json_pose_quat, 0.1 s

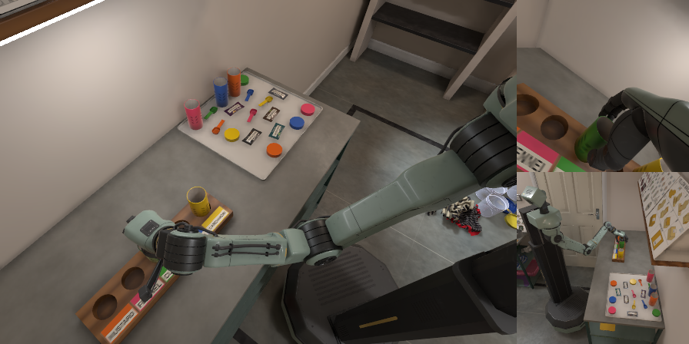R 234 694 109, 14 10 -99, 81 57 17, 65, tips 19 14 149, 31 98 150, 8 98 150, -14 48 80. Base. Camera -76 526 822, 52 -20 -83, -31 -95 4
{"arm": {"position": [0.234, 0.694, 0.109], "rotation": [0.040, 0.459, 0.884, 0.076], "gripper": 0.065, "thumb": [0.019, 0.014, 0.149], "index": [0.031, 0.098, 0.150], "middle": [0.008, 0.098, 0.150], "ring": [-0.014, 0.048, 0.080]}, "base": [0.000, 0.000, 0.000]}

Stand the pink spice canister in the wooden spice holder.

{"arm": {"position": [0.234, 0.694, 0.115], "gripper": 0.071, "thumb": [0.019, 0.010, 0.149], "index": [0.031, 0.102, 0.150], "middle": [0.008, 0.102, 0.150]}}
